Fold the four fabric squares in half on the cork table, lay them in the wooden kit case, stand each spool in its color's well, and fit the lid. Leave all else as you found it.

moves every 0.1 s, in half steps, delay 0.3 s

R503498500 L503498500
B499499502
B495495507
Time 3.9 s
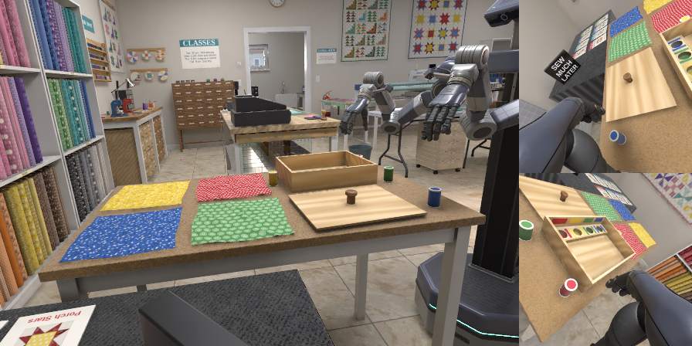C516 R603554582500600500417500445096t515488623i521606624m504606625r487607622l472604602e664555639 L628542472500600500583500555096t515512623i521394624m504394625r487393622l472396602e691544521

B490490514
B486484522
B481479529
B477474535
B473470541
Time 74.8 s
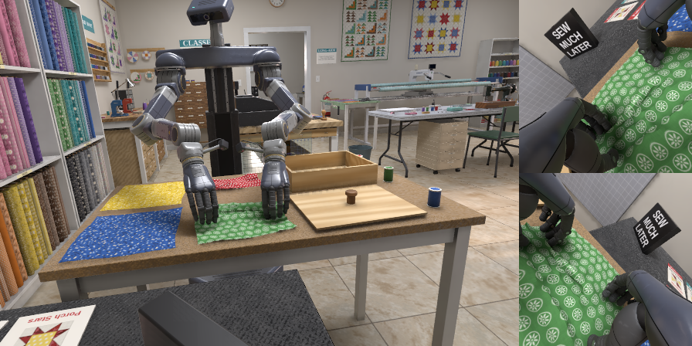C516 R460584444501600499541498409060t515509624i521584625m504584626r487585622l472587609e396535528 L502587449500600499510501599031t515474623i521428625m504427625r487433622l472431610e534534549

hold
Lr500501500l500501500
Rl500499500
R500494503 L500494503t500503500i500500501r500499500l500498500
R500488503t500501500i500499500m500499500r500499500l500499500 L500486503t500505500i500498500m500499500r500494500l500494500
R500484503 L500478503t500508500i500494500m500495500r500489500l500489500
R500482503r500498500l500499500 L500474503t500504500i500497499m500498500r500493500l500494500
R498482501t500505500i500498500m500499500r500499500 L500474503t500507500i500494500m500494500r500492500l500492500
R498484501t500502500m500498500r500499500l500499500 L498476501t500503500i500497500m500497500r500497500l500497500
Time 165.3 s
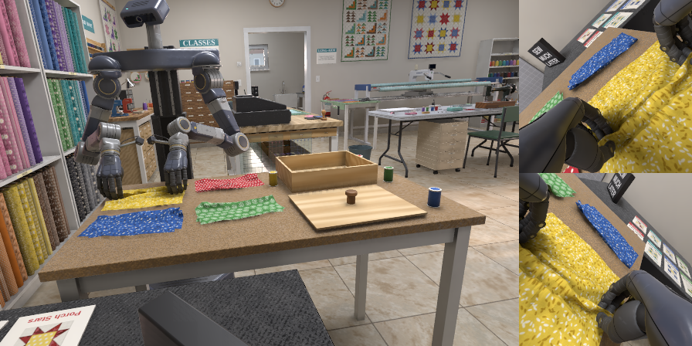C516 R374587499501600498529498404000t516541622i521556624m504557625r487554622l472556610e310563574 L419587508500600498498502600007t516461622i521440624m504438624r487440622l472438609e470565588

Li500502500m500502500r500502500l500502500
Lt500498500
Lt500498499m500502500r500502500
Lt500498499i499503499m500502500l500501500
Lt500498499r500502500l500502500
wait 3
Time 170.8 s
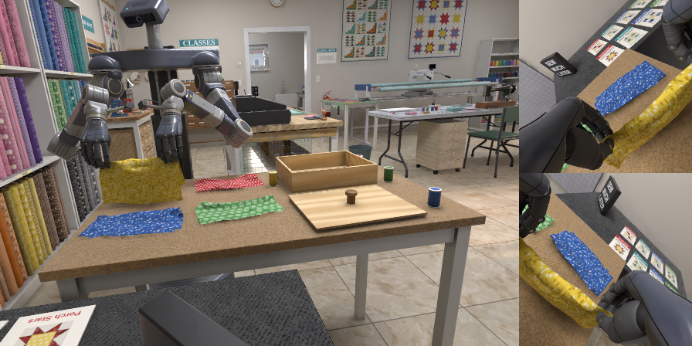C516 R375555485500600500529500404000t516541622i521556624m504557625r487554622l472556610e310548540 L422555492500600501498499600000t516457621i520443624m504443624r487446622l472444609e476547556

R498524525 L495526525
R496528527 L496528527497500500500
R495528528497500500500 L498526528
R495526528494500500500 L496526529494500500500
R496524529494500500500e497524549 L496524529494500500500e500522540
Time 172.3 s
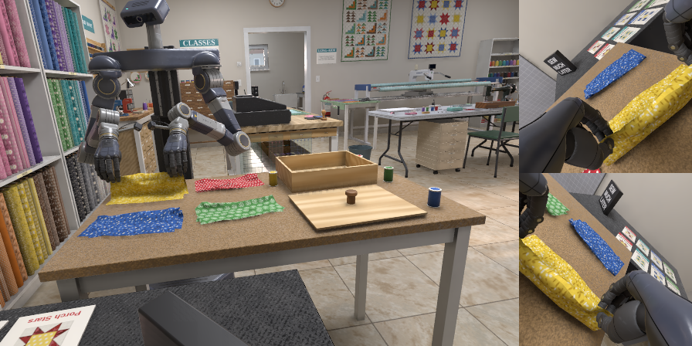C516 R372573504503599490529490405000t516541622i521556624m504557625r487554622l472556610e312564577 L419573511500600490498510599000t516457621i520443624m504443624r487446622l472444609e472563585

R496520527e453474506 L498518525
R497520524e452472499 L497518524
R495518522e459476498 L497518524
R497516521e465480498 L497516521
R497514521e470478499 L497516521
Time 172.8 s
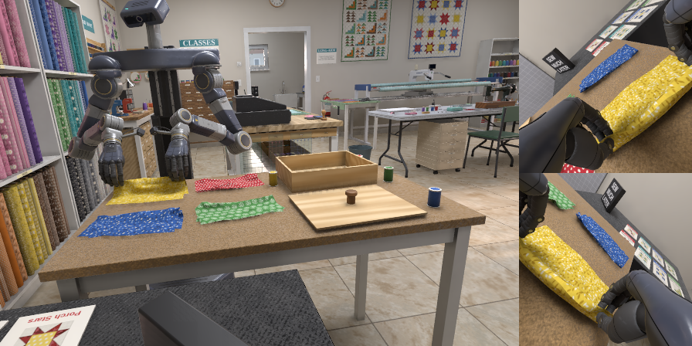C516 R371579510502599490529490405000t516541622i521556624m504557625r487554622l472556610e301559581 L418579518500599490498510599000t516457621i520443624m504443624r487446622l472444609e473564594

R498514520e472480498 L497514521
R498512520e475480495 L498512520
R497512518e478482495 L499512517
R499510514e479486494 L499510514
R499506508499500498500 L499506508
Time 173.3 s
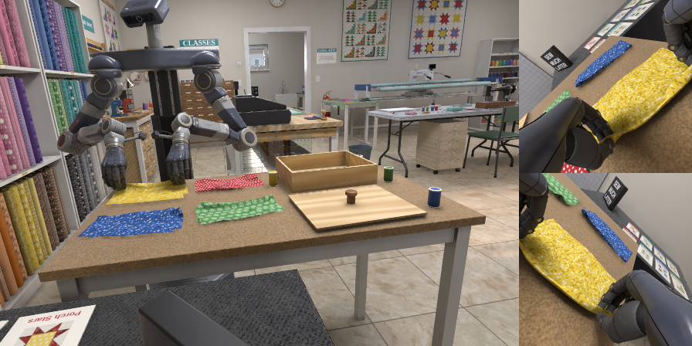C516 R370584516503599490529490405000t516541622i521556624m504557625r487554622l472556610e292552580 L417583523500599490498510599000t516457621i520443624m504443624r487446622l472444609e479561595

hold
hold
hold
R502500499503500500500t500502500i500498500r500501500l500501500e500500487 L500500500503500500500t500499500r500499500l500499500
R502500496506500500500t500497501i500502501m500502500r500504500l500504500e502500477 L500500497504500502500t499505501i500498500m500497500r500495500l500495500
R500498494505500503500t499490502i500507501m500506501r500509500l500508500 L500500494506500500500t499512503i501494501m500494501r500491500l499491500
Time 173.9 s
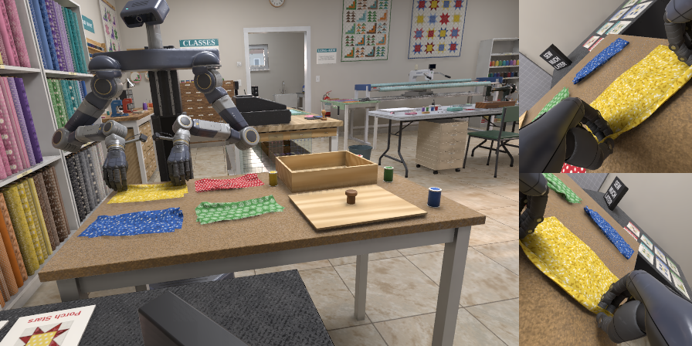C516 R370585518503599490529489405000t516541622i521556624m504557625r487554622l472556610e288549580 L417585525500600490498510599000t516457621i520443624m504443624r487446622l472444609e482560595

R502498496505500503500i500506501m500505501r500508500l500508500 L500500494506500500500t499512503r500492500l501493500
R502500496507500502500t500488501i500509500m500508500r500510500l500507500 L502500496506500500500t500512502i500492501m500493501r500491500l500492500
R502500496t500495500i500503500m500503500r500504500l501505500 L502498496506500500500t500506500i500496500m500497500r500496500l501496500
R500500494504500502500t500493500i500507500m500506500r500507500l501508500 L500498494506500500500t500507500i500494500m500494500r500494500l500493500
R502500496507500502500t500496500i500503500m500503500r500503500l500505500 L500500494504500499500t500503500i500498500m500498500r500498500l500497500
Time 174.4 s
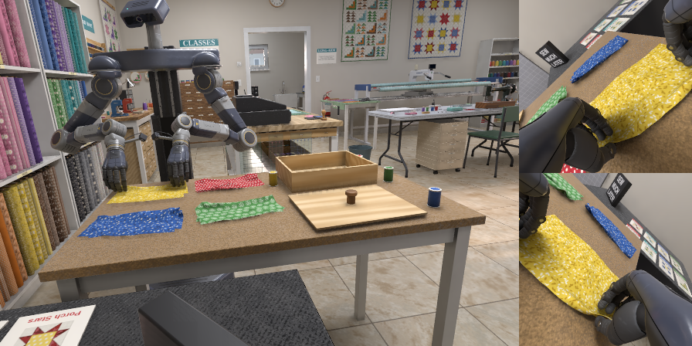C516 R370585517502600494529494405013t515534624i521561625m504562625r487561622l472563610e290550576 L417586524500600494498506600014t515467624i521438625m504438625r487438622l472436609e479562595

R502498496507500502500t500494500i500506500m500506500r500506500l500506500 L502500496504500499500t500505500i500495500m500495500r500495500l500494500
R502498496504500502500i500503500m500503500r500503500 L502500496507500499500l500497500
R502500496504500502500t500495500i500505500m500505500r500505500l500505500 L500498494507500499500t500505500i500495500m500495500r500495500l500495500
R500500494505500503500 L500498494506500500500m500496500
hold
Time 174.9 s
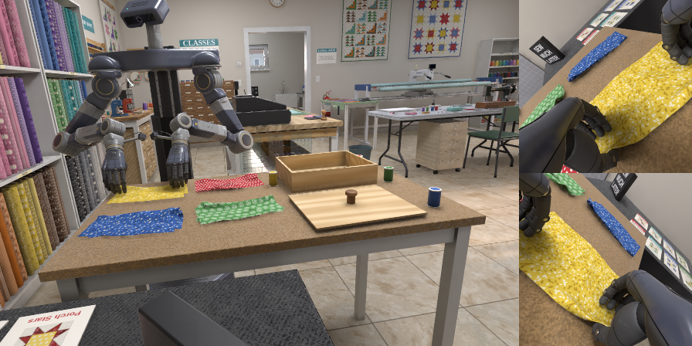C516 R370586515500600500529500404030t515524624i521569625m504569625r487570622l472572610e292552573 L417586523500600499498501600029t515475624i521431625m504431625r487430622l472428609e474564595

L501500502i500499500
hold
hold
R502500499502500499500t500497500i500503500m500503500r500503500l500503500 L500500497502500499500t500503500i500497500m500497500r500497500l500497500
R502500493503500500500 L502502493503500500500
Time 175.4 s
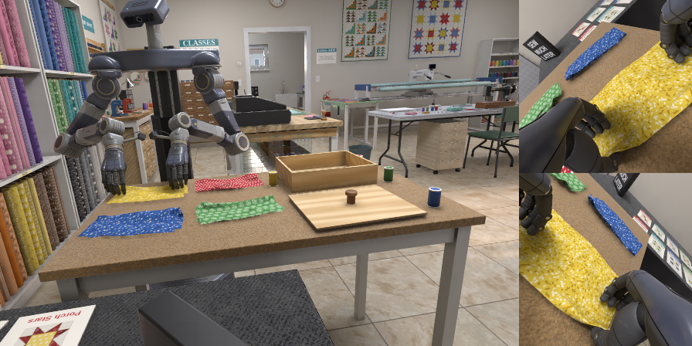C516 R370586514499600503529503404039t515520624i521574625m504574625r487575622l472577610e295553571 L417586521500600504498496600039t515480624i521426625m504425625r487426622l472423609e470565595

R500502494t500497500 L502506496t500503500
R500504500 L500506500
R501504502500500500500 L500502503500500500500
hold
hold
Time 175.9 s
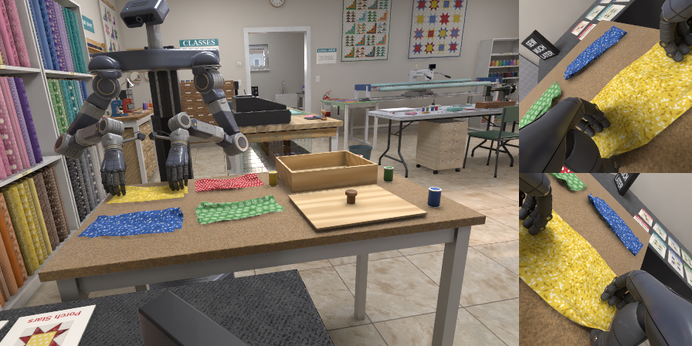C516 R370586513499600504529505405044t515517624i521577625m504577625r487577622l472579610e295554570 L418586520500600505498495600044t515483624i521423625m504423625r487423622l472421609e469566594

hold
R500500503t501504500i500499500m500499500r500494500l500494500 L500502503t501496500i500501500r500505500l500505500
R500500506t501508500i500497500m500498500 L500502506t501492499i500503500m500502500
R500500506t501509499i500495500 Lt501490499i500504500
R500500506501500502500t500508499m500497500r500497500l500498499 L500502506t500492499i500505500m500503500r500502500l501502500
Rt500506499i500495500m500497500r500497500l500497500 L500502506503500500500t500495499i500505499m500503499r500502500l501503500
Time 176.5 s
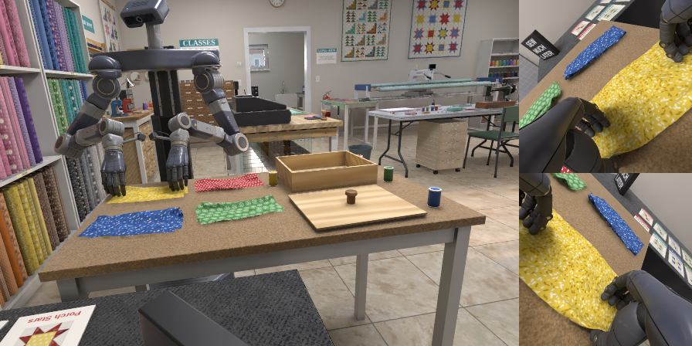C516 R371586513499600504529505405043t515518624i521576625m504577625r487574622l472576610e295554571 L418586520500600505498495600044t515482624i521423625m504423625r487425622l472423609e469566594

R500500506m500496500r500497500l500497500 L500502506t500496499i500505499m500504499r500503500l500503500
R500500506t500503500i500496500r500497500l500497500 L500502506m500503500r500503500l500503500
R500500506t500503500i500496500m500497500r500497500l500497500 L501500507t500498500i500503500
Rt500503499i500496499m500497499r500497500l500497500 L501500507t500498500m500502500r500502500l500502500
R498500504t500504499i500496499m500497499r500497500l500497500 Lt500498500i500502500r500502500
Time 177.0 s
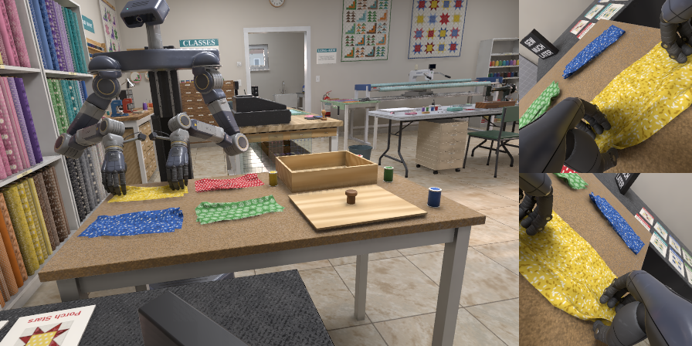C516 R370586514498600505529505405028t516528623i521571625m504572625r487569622l472571609e295554571 L417587521500600506498494600029t516472623i521428624m504427624r487429622l473428609e469566595

R500500506503500500500m500497500r500497500l500497500 L500500506t500498500i500502500m500502500r500502500l500502500
Rt500502500 Lt500498500i500503500m500502500r500502500l500502500
R501500504i500499500 L501500504t500498500m500502500l500502500
R500500506t500502500i500498500m500499500r500499500l500499500 L501500504503500500500t500498500i500502500m500502500r500502500l500502500
R500498506m500498500r500499500l500499500 L500500506t500498500i500502500m500502500l500502500
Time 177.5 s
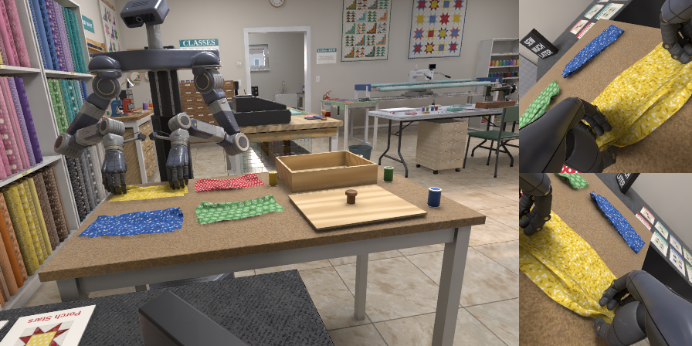C516 R370587515498600506529506405019t516533622i521566624m504568624r487565622l472567609e295554571 L417587522500600506498494600023t516469623i521431624m504430624r487433622l472431609e470566595

R498498504i500498500r500498500l500498500 L500500506t500498500i500502500r500502500l500502500
Rt500500501 Lt500498500i500503500m500502500r500502500
R500500503t499498501r500498500l500498500 Lr500502500l500502500
Lm500502500r500502500
Rt500498500i500501500r500498500 Lt499501500r500502500l500502500
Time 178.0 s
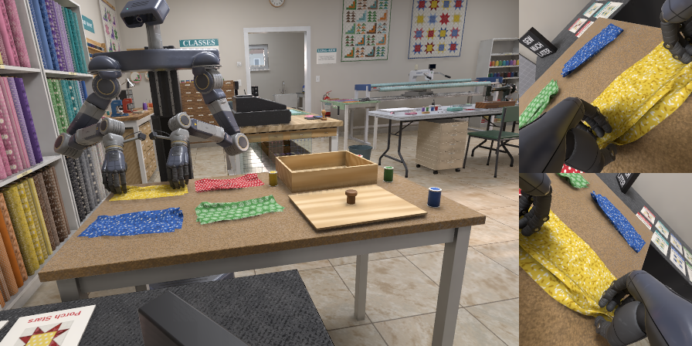C516 R370586516498600506529507405014t516535622i521563624m504565625r487562622l472564609e295553571 L417587523500600507498493600017t516466623i521434625m504433624r487436622l472434609e470566595

Rt500498501i500501501r500499500l501499500 Lt499503501
R502498499501500502500t500498501 L500500500i500499501m500500501
R502498496504500502500t500498501 L502500496504500499500t500503501
R502500493507500502500m500499500r500499500l500499500 L502500493507500499500r500501500l500501500e469508497
R504500492507500502500 L501500492508500501500t500501500i500499500r500502500l500502500e471508496
R502498493507500502500 L501500492506500500500
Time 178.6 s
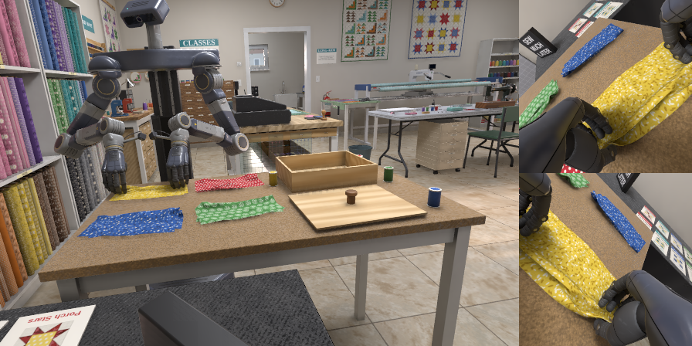C516 R370586515497600507529508405018t515531624i521564625m504565625r487560622l473562609e295554571 L417587523500600508498492600017t515467624i521436625m504435625r487439622l472437609e469566595

R502498493507500502500t500501500l500499500 L502500493506500500500
R502500493507500502500 L502500493507500499500
R504500492505500503500 L502500493507500499500
R502498493504500502500r500499500 L501500492
R502498493i500501500m500499500 L502500493501500502500
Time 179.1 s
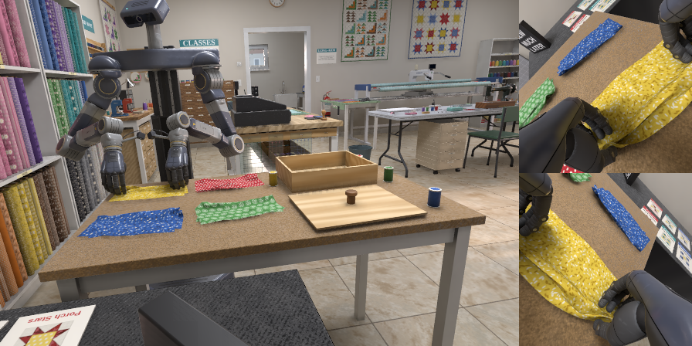C516 R370586513496599514529515405017t515531624i521563625m504564625r487559622l473561609e299555567 L417586521500599515498485599017t515469624i521437625m504436625r487441622l472438609e464567592

R500500494 L502500493
R500500494 L502500493
R500500494 L500500494
R502500493 L500500494
R502500493 L502500493
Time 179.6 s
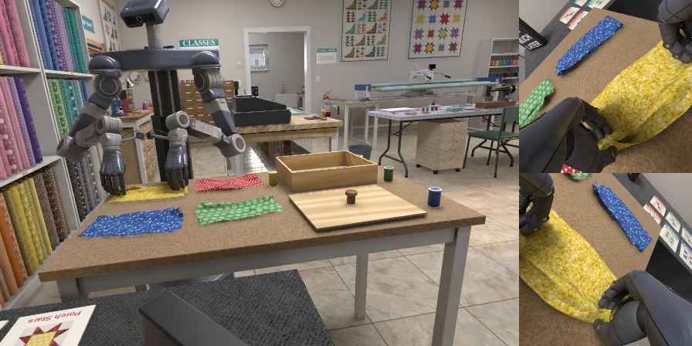C516 R371586511495598517529517406017t515531624i521563625m504563625r487558621l473560609e301556564 L418586519500598517498483598017t515469624i521437625m504436625r487441622l472439609e466566587

R500500494 L503500495
R500494497t499499500i500501501m500502501r500502500l500502500 L500494497t500502501i500497501m500498501r500498500l500498500
R501486502i500501500m500501500r500504500l500504500 L498486501m500499500r500496500l500496500
R500482513t500490500i500509500m500509500r500510500l499512500 L498482513t500511500i500490500m500491500r500487500l499487500
R496482527t500483500i500515500m500515500r500515500l500514501 L498480525t500515500i500486500m500486500r500483500l501483500
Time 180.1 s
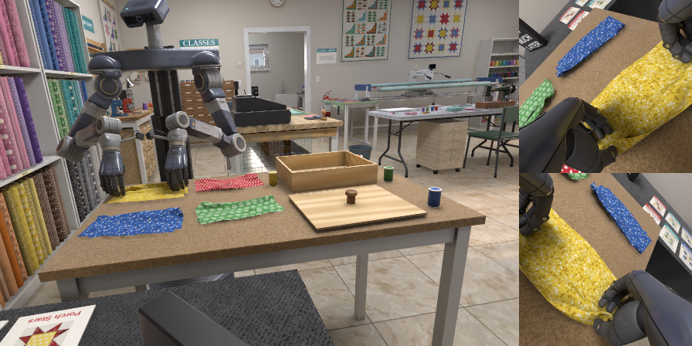C516 R371586509495598517529517406016t516532624i521563625m504563625r487558621l473560609e301556563 L418586517499598517498483598017t515469624i521437625m504436625r487441622l472438609e467565585

R494486539l500513500 L495486538t500513500l500487500
R493492545r500512500l501510499 L493494545r500492500l501492499
R494500539t500497500 L494502542
R496504529 L495504531
R497502518 L497502518
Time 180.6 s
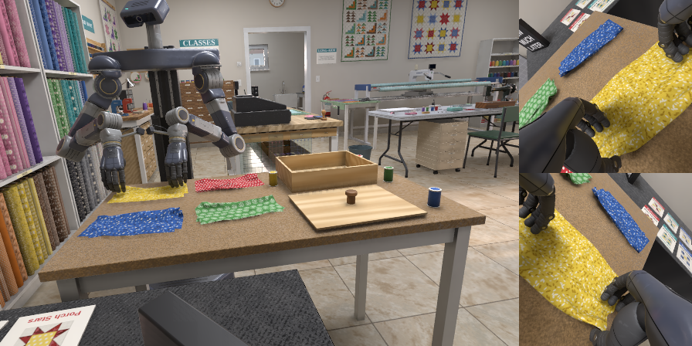C516 R370582515495599516529517406047t515516624i521578626m504578625r487574622l472577610e300556564 L417582522499599517498483599047t515484625i521422626m504421626r487423622l472421610e466566587

hold
hold
hold
hold
R499506508 L501506507
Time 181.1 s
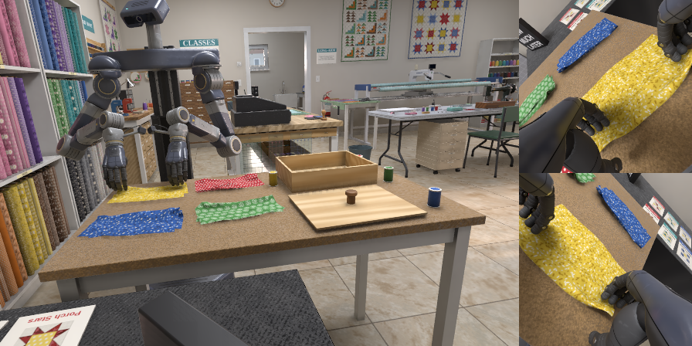C516 R369583520495599516529517406050t515514624i521579626m504579625r487580622l473581609e298555569 L416583528499599517498483599050t515486625i521421625m504420626r487421622l472418609e461568595

R499512514 L499512511
R499510511 L499510508
R500508506 L500508506
R500508500 L501508502
R500504500 L501506502
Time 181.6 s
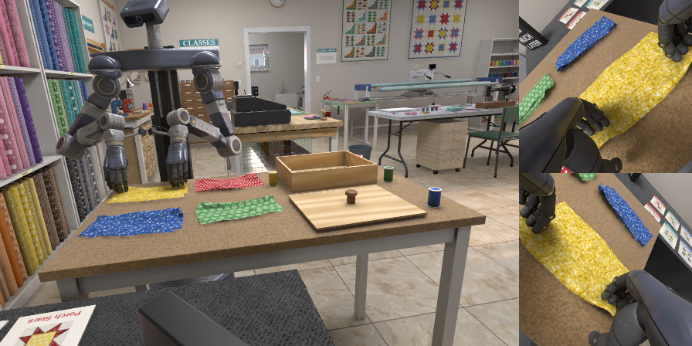C516 R369584522495598517529517406050t515514624i521579626m504579625r487580622l473581609e297555570 L416584529499599517498483598050t515486625i521421625m504420626r487421622l472418609e461568597

R500502506 L500502506
R499502508 L499502508
R499502511i500501500 L499502511
R499502511 L500504513m499500500
R499502511 L500504513
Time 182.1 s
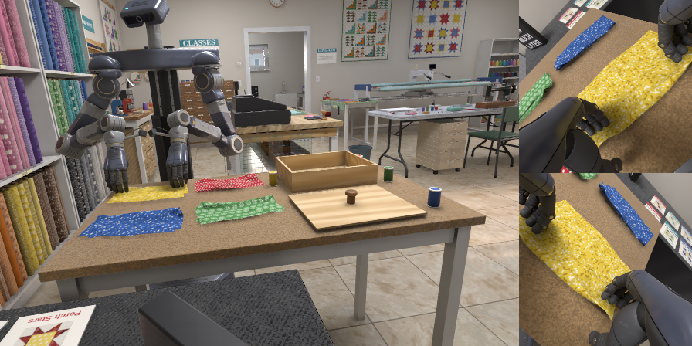C516 R369585522495599516529517406050t515514624i521579626m504579625r487580622l473581609e296554571 L416585529499599517498483599050t515486625i521420625m504421625r487421622l472418609e463567597

R499502511 L499504514
R499502511i500498500 L499504514i500502500
R498502513 L499504511i500503500
R498502513 L499504511
R499502511i500497500 L499504514i500503500
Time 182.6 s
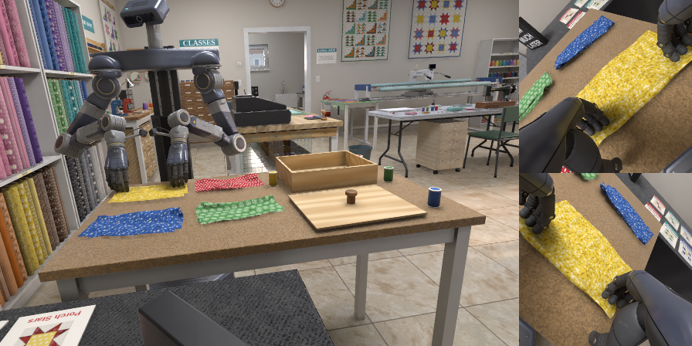C516 R369585524495599516529517406051t515514624i521581625m504579625r487580622l473581609e295553572 L416585531499599516498484599051t515486625i521419625m503420625r487421622l472418609e466567597

R499502511 L499502514i500503500m501500500
R499502511 L499502514
R499502511 L499504511
R499502511 L499502511
R498502510 L498502513m500501500
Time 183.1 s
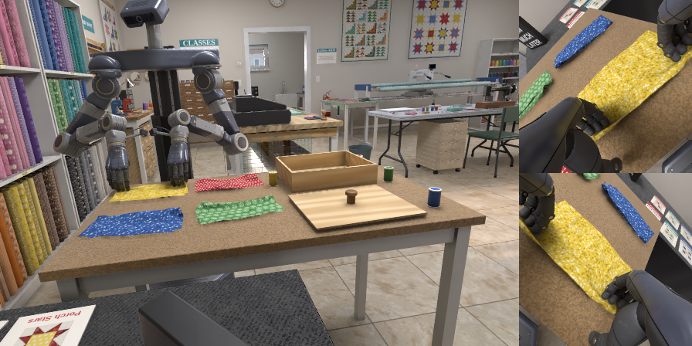C516 R369585527495599516529517406050t515514624i521579625m504579625r487580622l473581609e294553572 L415585534499599516498484599050t515486625i521421625m504420625r487421622l472418609e469566597

R498502513 L498504513
R498502513 L500504513
R498502510 L500502513
R498502510 L499504511
R499502511 L498504513
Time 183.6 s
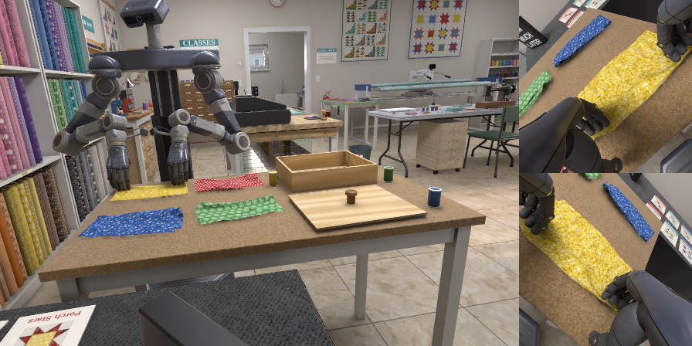C516 R368585529495599516529517406050t515514624i521579625m504579625r487580622l473581609e292552573 L415586536499599516498484599049t515486625i521421625m504421625r487421622l472418609e471565597

R499502511i501499499 L499504514m500499500
R499502514 L499504514i501505500
R498502513 L497504515i501506500
R499500511 L499504514
Ri499501501 L499504511i500507500
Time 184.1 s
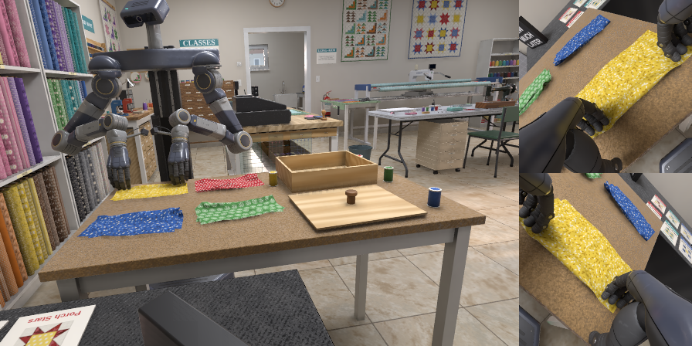C516 R368586531495599516529517406050t515514624i521579625m504580625r487580622l473581609e291551574 L415585538499599516498484599051t515486625i521418625m504421625r487421622l472418609e473564597

Rm500498500
R500502503 Li500507499
Li500507499
hold
Li499501500
